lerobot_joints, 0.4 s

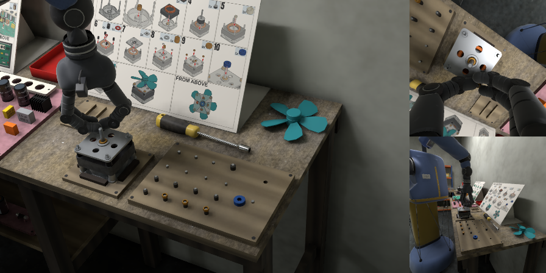R joints 114 15 -112 119 -66 14 16, 600 49 63, 0 0 -100, -100 8 0, 0, tips 0 -12 159, 15 0 156, -15 13 162. Torso joints 574. Camera 787 -917 766, 2 79 -62, 99 -9 -7
{"j1.pos": 114.4, "j2.pos": 15.2, "j3.pos": -111.7, "j4.pos": 118.7, "j5.pos": -66.1, "j6.pos": 13.8, "j7.pos": 16.3, "grip.pos": 0, "thumb_x.pos": 0.0, "thumb_y.pos": -11.6, "thumb_z.pos": 159.5, "index_x.pos": 15.2, "index_y.pos": -0.1, "index_z.pos": 156.1, "middle_x.pos": -15.2, "middle_y.pos": 12.7, "middle_z.pos": 161.8, "t1.pos": 574.4}

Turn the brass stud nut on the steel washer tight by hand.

{"j1.pos": 112.5, "j2.pos": 15.6, "j3.pos": -109.3, "j4.pos": 118.8, "j5.pos": -68.8, "j6.pos": 13.0, "j7.pos": 42.6, "grip.pos": 0, "thumb_x.pos": 0.0, "thumb_y.pos": 5.4, "thumb_z.pos": 146.9, "index_x.pos": 15.2, "index_y.pos": -5.8, "index_z.pos": 152.2, "middle_x.pos": -15.2, "middle_y.pos": -7.4, "middle_z.pos": 149.9, "t1.pos": 574.2}
